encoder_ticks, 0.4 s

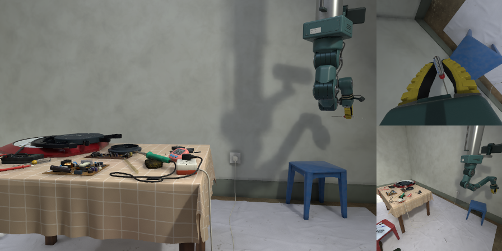R joints -11 -13 68 64 -5 -94 -84, 484 13 664, 42 -1 -91, -90 -7 -42, 14. Torso joints 19. Base. Camera -1448 -491 781, 69 72 -10, 72 -69 -1
1921,1895,2817,2782,1989,978,1091,14,19,0,0,2048

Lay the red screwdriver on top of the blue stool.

1879,1845,2753,2777,2004,1069,1068,11,19,0,0,2048
